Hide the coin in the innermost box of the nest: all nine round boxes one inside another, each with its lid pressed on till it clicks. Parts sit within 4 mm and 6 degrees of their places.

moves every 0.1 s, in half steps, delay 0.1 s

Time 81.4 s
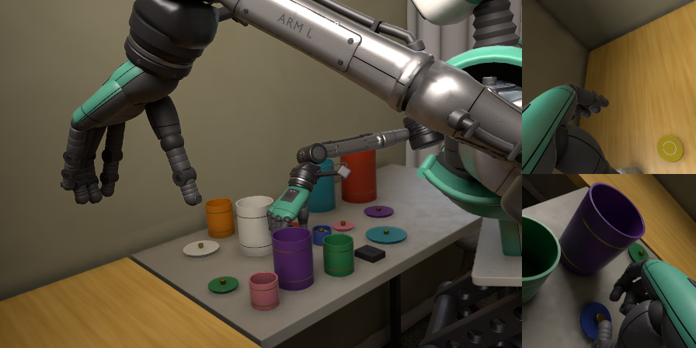C515 R508613503498600497435496424015t518526606i517567608m506544574r490540566l479539559e600561558 L468533367500600500590500455096t515512623i521394624m504394625r487393622l472396602e554526322

R500516504500498500500t500505500i501495500
R499530507
R498532505i501495500
R498524501t500502500i500495500
R500516500i500495500
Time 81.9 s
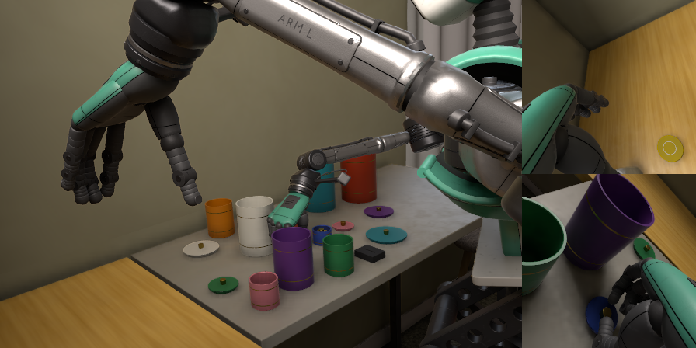C515 R508619504498600497436496423007t518531606i518562608m506544574r490540566l479539559e600563557 L468533367500600500590500455096t515512623i521394624m504394625r487393622l472396602e554526322

R500510500t500502500i501495500
Rt500503500i501495500
Rt500499500i500499500
R503506501t500503499i500497498m500500499r500500499l500500499
Rt501506498i501495497m500500497r500500497l501500497
R503502501t501507498i501494497
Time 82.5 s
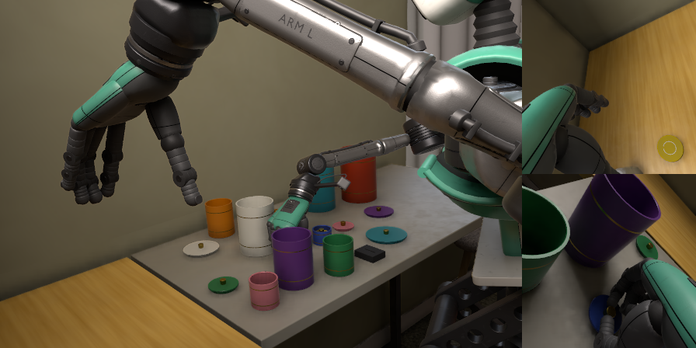C515 R508620504498600497436496424002t518533605i519557607m507544573r490540565l478539559e600563557 L468533367500600500590500455096t515512623i521394624m504394625r487393622l472396602e554526322

R503496501i501493497m500500497r500500497l501501497
R503484503t500506498i501492497m500500497r500500497
R508466508t500505498i501493497m500500497l500500498
R524450520t500503499i501496498m500500497r500500497l500500498
R541438535t501502499m500500497l500500498e546460526
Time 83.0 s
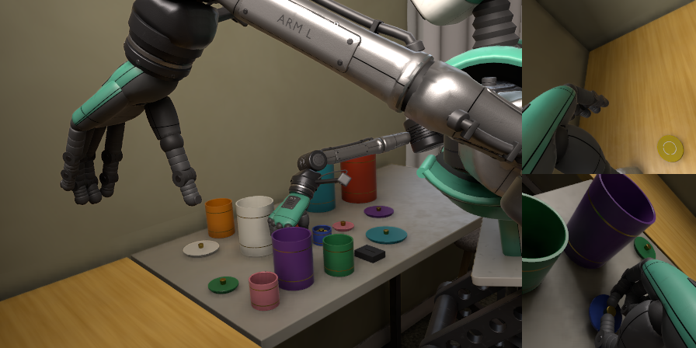C515 R509616505498600497436496423002t518534606i518557608m507544568r490540561l479540555e603560559 L468533367500600500590500455096t515512623i521394624m504394625r487393622l472396602e554526322

R551438554m500500497r500501498l500501498e560452529
R552448567t500503498i501495497
R551468569t500504498i501494497m500501498r500501498l500501499
R546486563t500505497m500501498r500501498l500501499
R534506544t500506497i501493496l500501499
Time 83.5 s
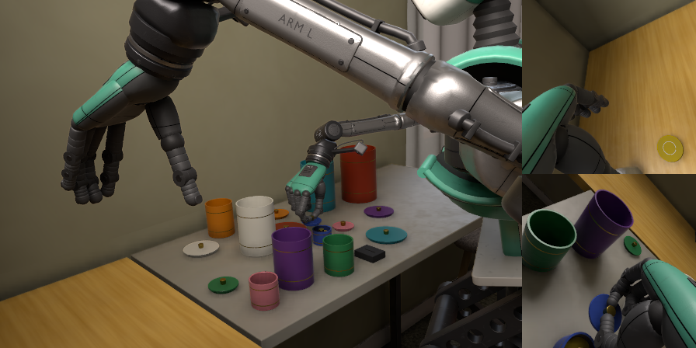C515 R523603520497600497436496424002t518534606i519557608m507544564r490541557l478541552e619550564 L468533367500600500590500455096t515512623i521394624m504394625r487393622l472396602e554527322

R520518526t500505498i501494497r500501499
R509516511t500502499i501496498r500502499
Rr500501500
Rm500500501r500500501l501499501
Ri500496498
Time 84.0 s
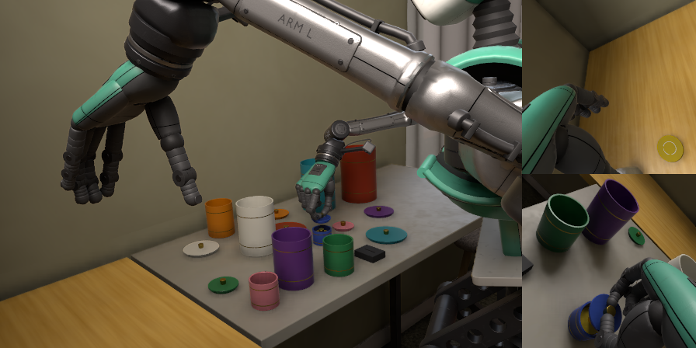C515 R526606525498600497436496424002t518534606i519557608m507545563r490543556l478542551e622549564 L468533367500600500590500455096t515512623i521394624m504394625r487393622l472396602e554527322

R500500500t500503498i500495498
R500512500502500499500
R501524502503500497500i501495497m500500499r499501499l500501499
R500526500
R500520500
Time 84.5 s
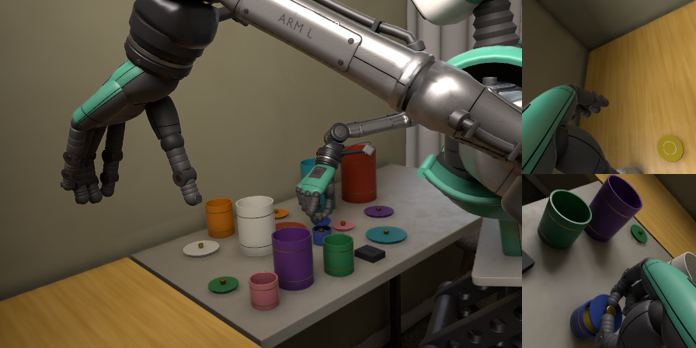C515 R527609525499600498436498423002t518534606i518557608m507545564r490543557l478542552e621550564 L468533367500600500590500455096t515512623i521394624m504394625r487393622l472396602e554527322

R502518499
R502518499
R500522500
R501526502t501504498i501494498
R501526502502500499500t500505498
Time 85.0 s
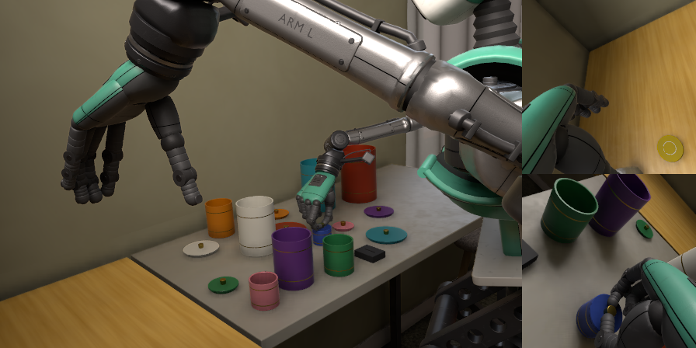C515 R527613525499600498436498424002t518534605i519557607m507545563r490543556l478542551e621552563 L469533367500600500590500455096t515512623i521394624m504394625r487393622l472396602e554526322

Rt500506498i501492498
Rt501507497i502491497
Rt501508497i502490496
R503522501t501509496
R504512500i501489496
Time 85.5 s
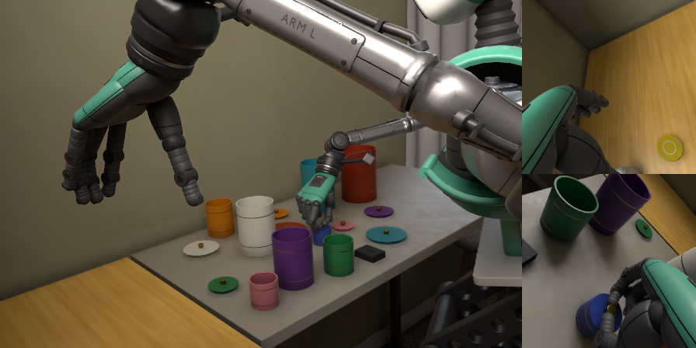C515 R526613525498600498435498424002t519534605i520557606m507545563r490543556l478542551e621552563 L469533367500600500590500455096t515512623i521394624m504394625r487393622l472396602e554526322

R503500501
R503488501
R499476498500502500500
R489460485500506500500
R479448472500508500500
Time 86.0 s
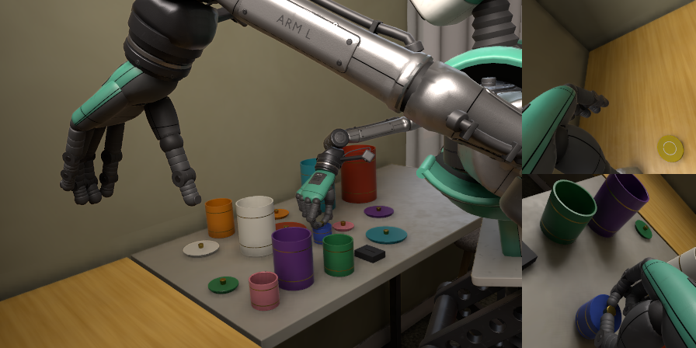C515 R526609525499600498435498424002t518534606i518557608m507545563r490543556l478542551e621551564 L468533367500600500590500455096t515512623i521394624m504394625r487393622l472396602e553527322

R468438455500512500500e468492503
R459434444500518500500
R454430437500520500500
R455432435500518500500
R456434432499520503500
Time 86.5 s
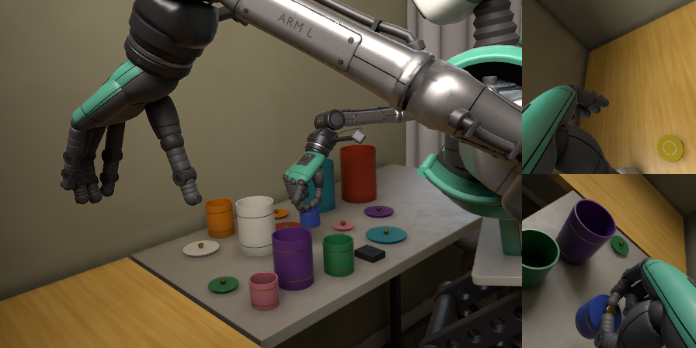C515 R516592511499600499425498434002t518534606i518557608m507545563r490543556l478542551e608550563 L468533367500600500590500455096t515512623i521394624m504394625r487393622l472396602e554526322

R454440428499520503500
R456450423500522500500
R458462416500522500500e412496472
R461476408498522501500e413496465
R462486405498522501500
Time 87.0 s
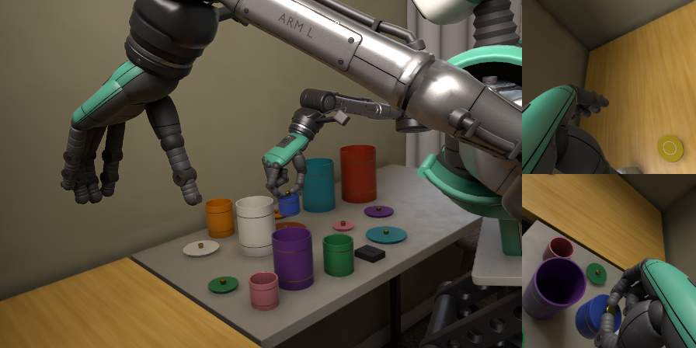C515 R504579491498600499414498450002t518534606i518557608m507545563r490543556l478542551e586550557 L468533367500600500590499455096t515512623i521394624m504394625r487393622l472396602e554526322

R464496405501522502500
R465504404501522502500t500509495i502489493
R469516407499522503500
R471528417499522503500
R480550439499522503500
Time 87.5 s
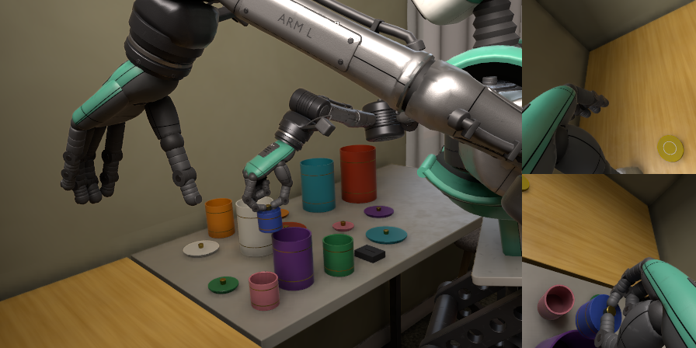C515 R495580465497600499405497468002t518534606i518557608m507545563r490543556l478542551e566553541 L468533367500600500590500455096t515512623i521394624m504394625r487393622l472396602e554526322

R487564460499522503500
R494560481500518500500e492522477
R497544493500510500500
R499522498
R502508499
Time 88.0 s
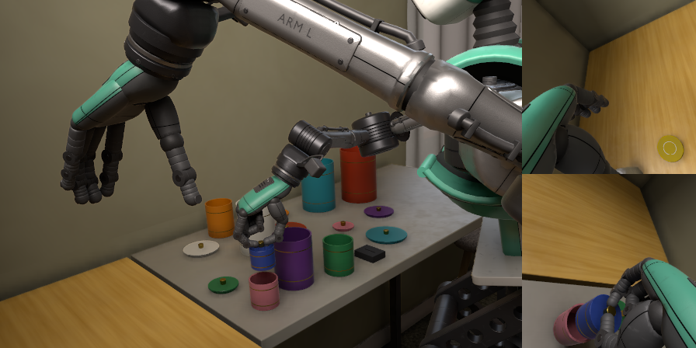C515 R492594457497600500402497483002t518534606i519557608m507545563r490543556l478542551e563558535 L468533367500600500590500455096t515512623i521394624m504394625r487393622l472396602e554526322

hold
hold
R498502501502500504500
R498506501
R500512500502500504500
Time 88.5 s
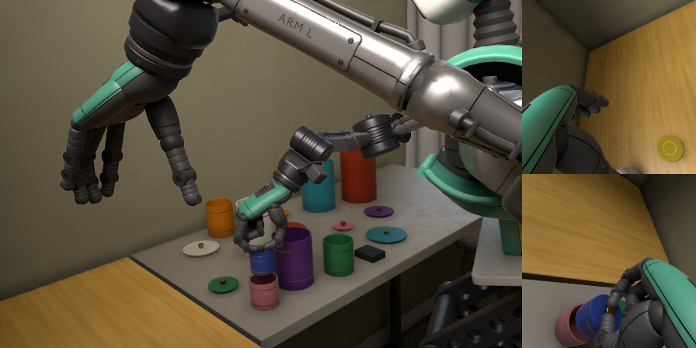C515 R492595457495600500402495483002t518534606i519557608m507545563r490543556l478542551e563559535 L468533367500600500590500455096t515512623i521394624m504394625r487393622l472396602e554526322

R500516500
R500518500
R501520502
R501526502
R502532499
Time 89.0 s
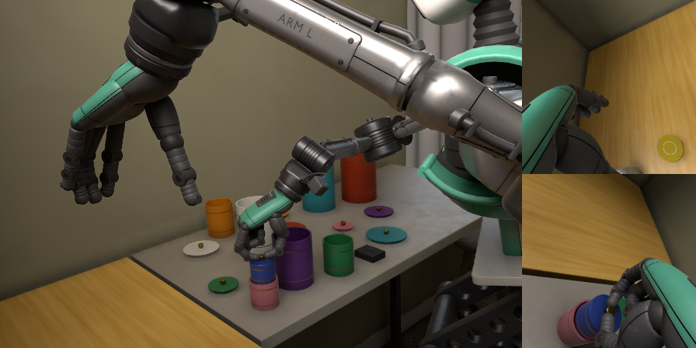C515 R492600458494600501402494483002t518534606i519557608m507545563r490543556l478542551e565561535 L468533367500600500590500455096t515512623i521394624m504394625r487393622l472396602e554526322

R502534499
R500534500
R501526502500502500500
R503518501
R500508500
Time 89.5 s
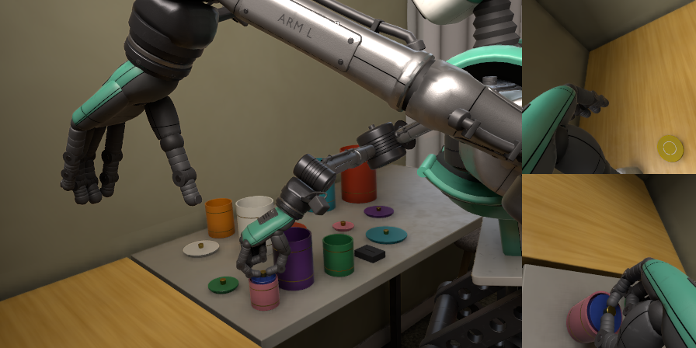C515 R492608458494600501402494483002t518534606i519557608m507545563r490543556l478542551e566565534 L468533367500600500590500455096t515512623i521394624m504394625r487393622l472396602e554526322

hold
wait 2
Rt500505498i501494497
R500496500t501500500i500499500
R500488500t500499500i500501500e494488502
R502480499t500498500i500501500
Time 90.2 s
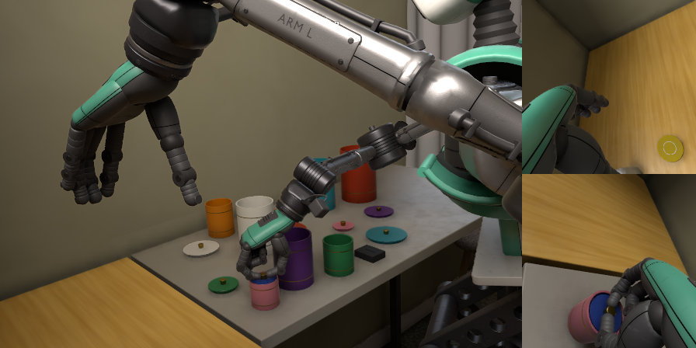C515 R492608458494600501402494483003t518534606i518558609m507545563r490543556l478542551e566564534 L468533367500600500590500455096t515512623i521394624m504394625r487393622l472396602e554526322

R502474499t500497500i500502499
R502472499
R500480500t500499500i500503500m500499503r500499502l500499501
Rt500501500m500500506r500500504l501498505
Rm500499507r500499504l500499503
